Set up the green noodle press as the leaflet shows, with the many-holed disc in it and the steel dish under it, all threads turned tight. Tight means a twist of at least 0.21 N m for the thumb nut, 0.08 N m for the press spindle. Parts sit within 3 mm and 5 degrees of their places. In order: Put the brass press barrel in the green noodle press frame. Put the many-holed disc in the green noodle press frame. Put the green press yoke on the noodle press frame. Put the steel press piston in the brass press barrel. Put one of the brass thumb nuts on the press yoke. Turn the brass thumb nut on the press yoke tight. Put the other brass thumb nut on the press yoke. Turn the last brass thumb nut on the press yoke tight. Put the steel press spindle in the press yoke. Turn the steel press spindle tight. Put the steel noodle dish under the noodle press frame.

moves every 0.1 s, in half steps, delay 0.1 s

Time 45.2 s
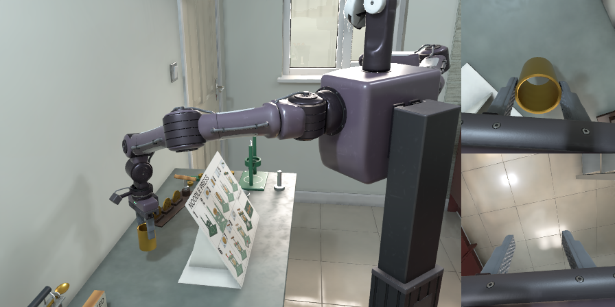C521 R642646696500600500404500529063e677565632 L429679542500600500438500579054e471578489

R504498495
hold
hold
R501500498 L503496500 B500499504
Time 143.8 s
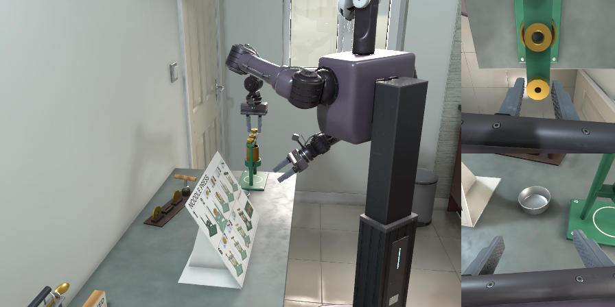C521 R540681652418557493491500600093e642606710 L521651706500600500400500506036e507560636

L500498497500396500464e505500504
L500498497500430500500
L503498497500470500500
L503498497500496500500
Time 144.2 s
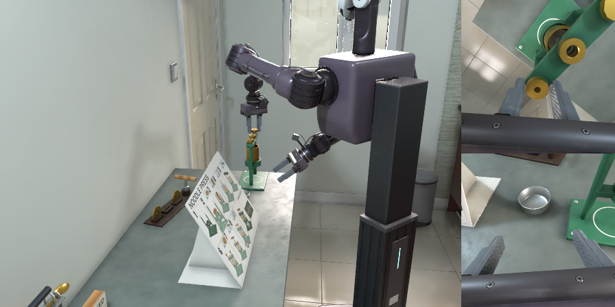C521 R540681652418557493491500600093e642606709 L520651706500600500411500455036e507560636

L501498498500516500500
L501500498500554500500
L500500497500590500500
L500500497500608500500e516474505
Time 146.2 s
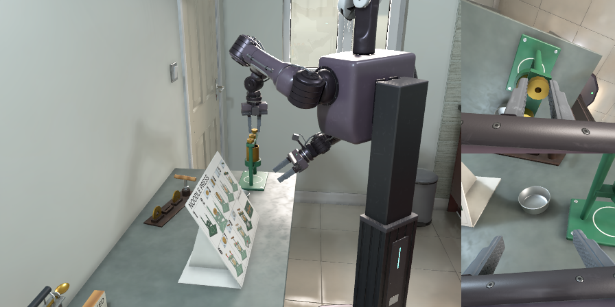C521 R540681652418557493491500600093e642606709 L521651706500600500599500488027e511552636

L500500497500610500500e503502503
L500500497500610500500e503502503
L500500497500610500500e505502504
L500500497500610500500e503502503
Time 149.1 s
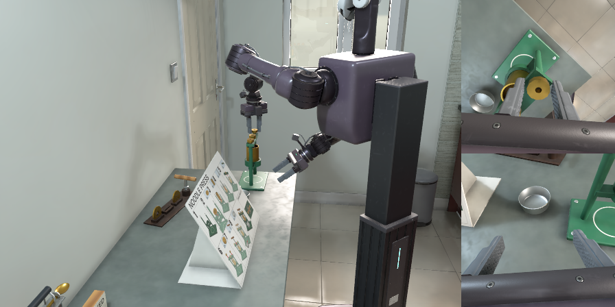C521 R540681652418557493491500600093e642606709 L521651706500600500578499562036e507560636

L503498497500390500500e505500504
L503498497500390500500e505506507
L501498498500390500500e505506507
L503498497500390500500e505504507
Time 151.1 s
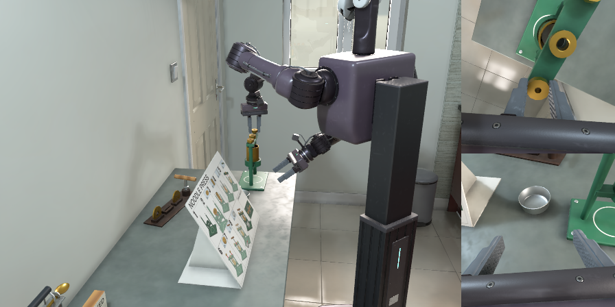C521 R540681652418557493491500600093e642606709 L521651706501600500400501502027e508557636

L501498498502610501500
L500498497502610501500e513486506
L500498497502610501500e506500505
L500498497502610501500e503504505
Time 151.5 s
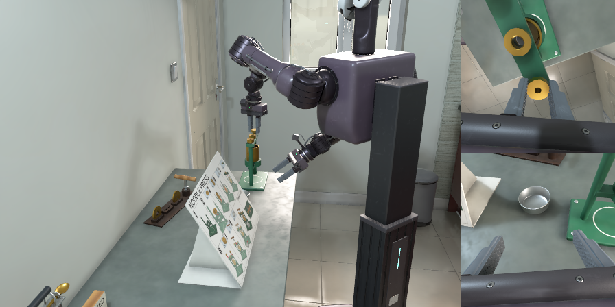C521 R540681652418557493491500600093e642606709 L521651706501600500434500575027e511552636

L501498498502610501500e503504505
L501498498502610501500e502506504
L501498498502610501500e500506503
L501498498502610501500e503502503
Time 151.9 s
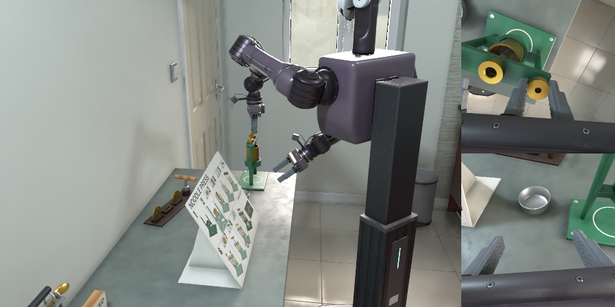C521 R540681652418557493491500600093e642606709 L521651706500600500512500599027e511553637

L500498497503610500500e503500503
L500498497503610500500e503500503
L500498497503610500500e503502505
L500498497501610498500e502504504
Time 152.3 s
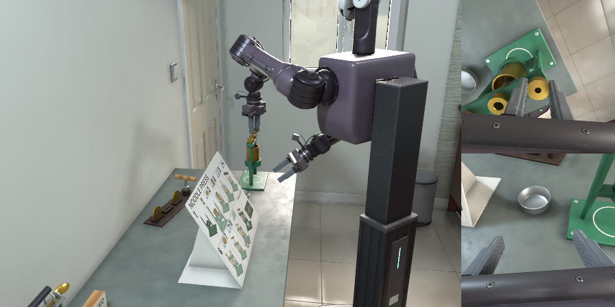C521 R540681652418557493491500600093e642606710 L521651706500600500582500558027e511552637

L500500497501610498500e500506503
L500500497501610498500e499506502
L500500497501610498500e500504503
L500500497501610498500e500506503
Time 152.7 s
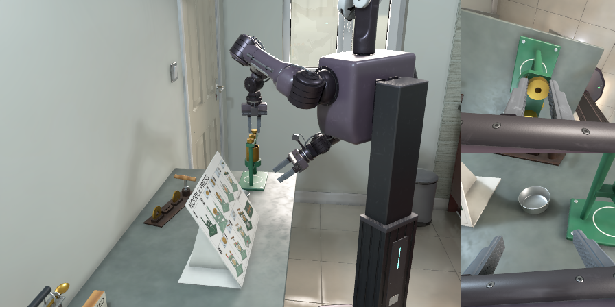C521 R540681652418557493491500600093e642606709 L521651706500600500597500477027e511552637

L500500497500610500500e502504501
L500500497500610500500e500508503
L500500497500610500500e502506504
L500500497500610500500e503502503
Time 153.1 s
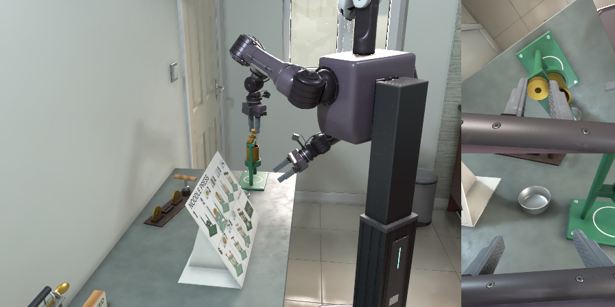C521 R540681652418557493491500600093e642606710 L521651706500600500549500413027e511552637

L500500497500610500500
L500500497500602500510
L500500497500564500509
hold
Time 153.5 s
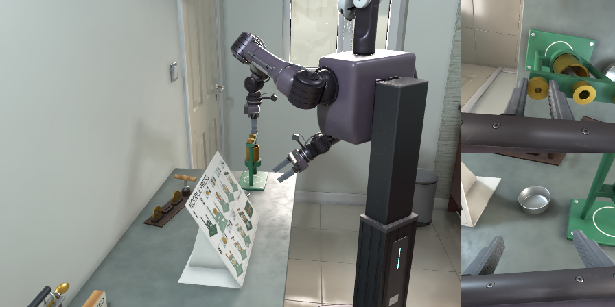C521 R540681652418557493491500600093e642606710 L521651706500600500474500403027e513549637

hold
hold
hold
hold
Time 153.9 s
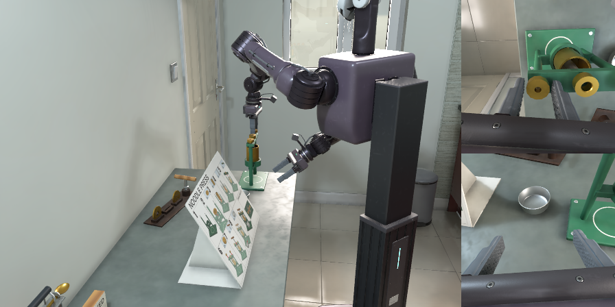C521 R540681652418557493491500600093e642606710 L520652706500600500471500404036e513549637

hold
hold
L501498498500454500500
L501498498500408500500
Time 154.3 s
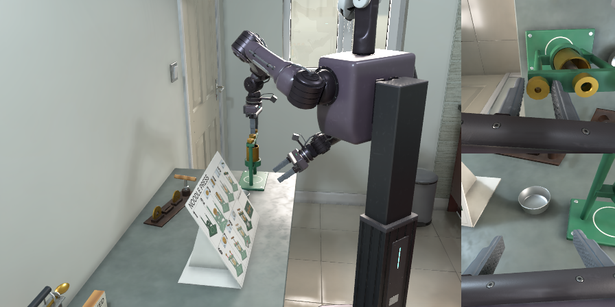C521 R540681652418557493491500600093e642606710 L520651706500600500484500401036e513550637

L501500496501392498500
L501500496500390500500
L500498497500390500500
L501498498500390500500
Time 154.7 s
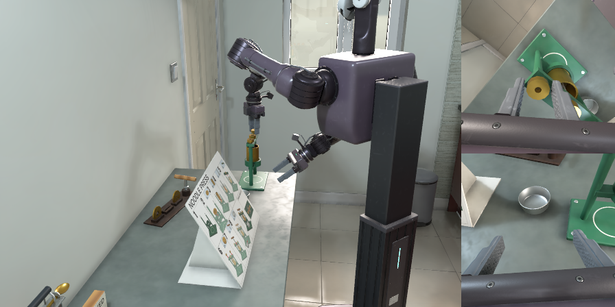C521 R540681652418557493491500600093e642606709 L520651706500600500562500422036e509556636

L503498497500390500500
L503498497500390500500e499516504
L503498497500390500500
L503498497500392500500e503506505
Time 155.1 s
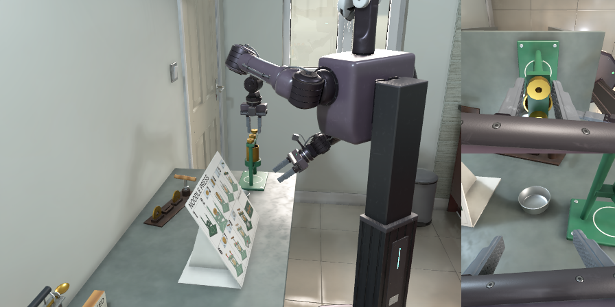C521 R540681652418557493491500600093e642606710 L521651706500600500600500494036e507561636

L501500496500390500500e505498504
L501498498500390500500e506500505
L501500498500390500500e507506508
L501498498500390500500e507504508
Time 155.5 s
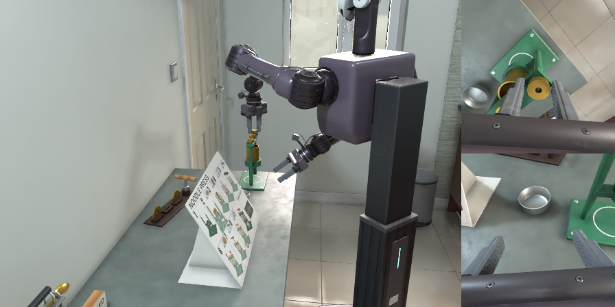C521 R540681652418557493491500600093e642606710 L520651706500600500571500570036e507560636

L503498497500390500500e506498505
L501498496500390500500e506498505
L503498497500390500500e505506507
L501498498500390500500e505506507
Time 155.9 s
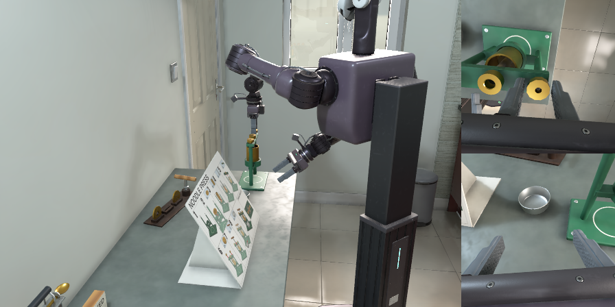C521 R540681652418557493491500600093e642606710 L521651706500600500495500600036e507560636

L500500497500390500500e503506505
L501500496500390500500e505500504
L501500496501390498500e505498504
L501498498501390498500
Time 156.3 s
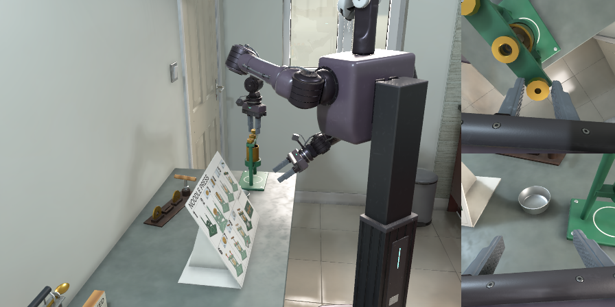C521 R540681652418557493491500600093e642606710 L520652706500600500423500564036e507560636

L501498498500390500500e505506507
L501498496498390499500e506498505
L503496497500390500500e506498505
L503500497500396500464
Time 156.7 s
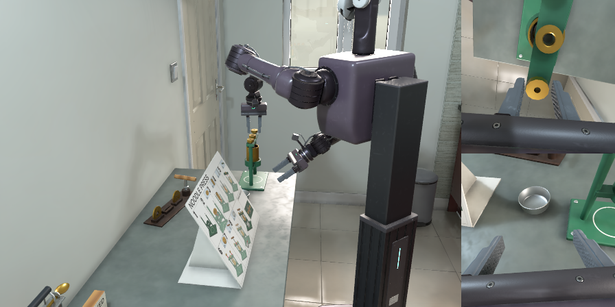C521 R540681652418557493491500600093e642606710 L520651706500600500401500485036e507560636

L501500498500430500500
L500500497500468500500
L500498497500496500500
L501498496500516500500
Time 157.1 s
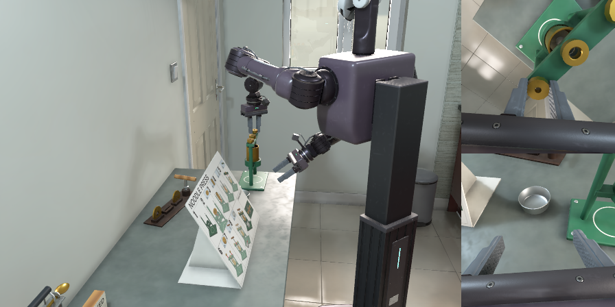C521 R540681652418557493491500600093e642606710 L521652706500600500411500455027e506562636

L501498496500554500500
L501498496500592500500e513478506
L501498496500608500500
L501498496500610500500
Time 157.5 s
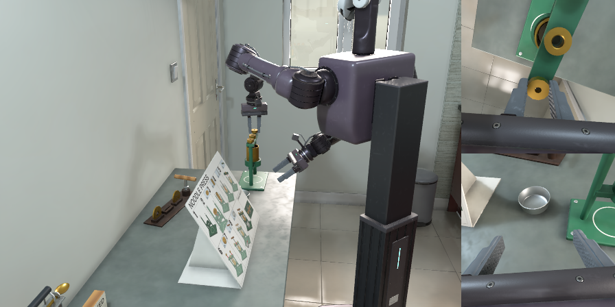C521 R540681652418557493491500600093e642606710 L521652706500600500401500512027e508558636

L500498497500610500500e518476507
L500498497500610500500
L500498497502610501500
L500498497502610501500e509494505
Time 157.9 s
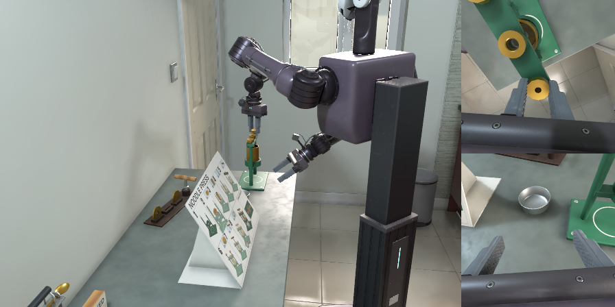C521 R540681652418557493491500600093e642606709 L521652706500600500443500582027e511552637

L500498497502610501500e505502504
L500498497502610501500e502506504
L500498497502610501500e502504504
L500498497502608501500e502504504
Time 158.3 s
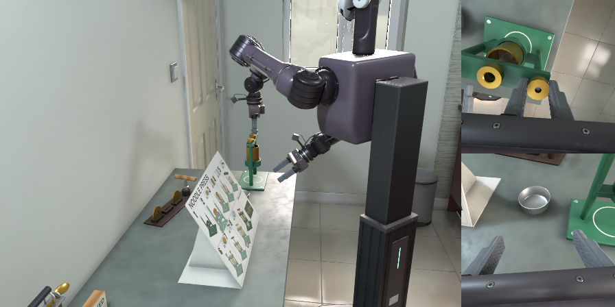C521 R540681653418557493491500600093e642606710 L521652706500600500523500597027e511552637

L500498497502608501500e502504504
L500498497502610501500e502504504
L500498497503610500500e500506503
L500498497501610498500e503502503
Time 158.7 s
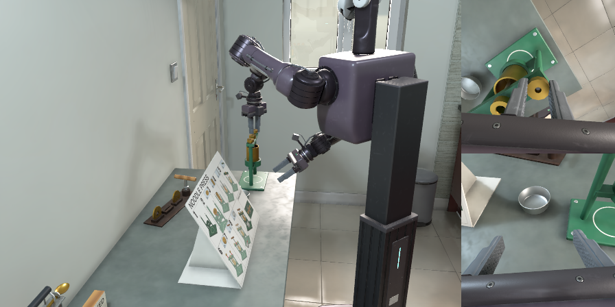C521 R540681652418557493491500600093e642606709 L521652706500600500587500549027e511553637

L500498497500610500500e503502503
L500498497500610500500e500506503
L501498498500610500500e500508503
L501498498501610498500
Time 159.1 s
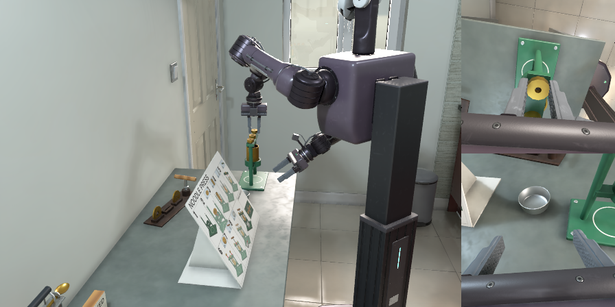C521 R540681652418557493491500600093e642606710 L521652706500600500595500468027e511553637

L501498498501610498500e505500504
L501498498500612500500e502506504
L501498498500612500500e503506505
L501498498500610500500e505502504
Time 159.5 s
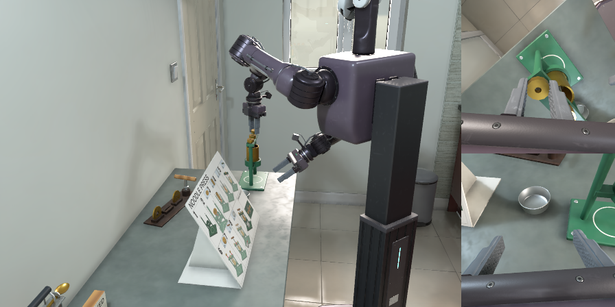C521 R540681652418557493491500600093e642606709 L520652706500600500539500408027e511552637

L501498498500610500500
L501498498500602500510
L501498496500564500509
hold
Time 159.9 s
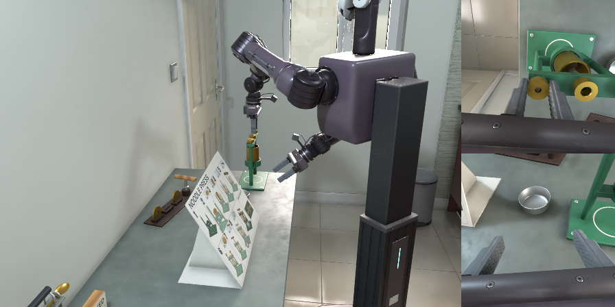C521 R540681652418557493491500600093e642606709 L520652706500600500472500404027e513549637

hold
hold
L501498498
hold
hold
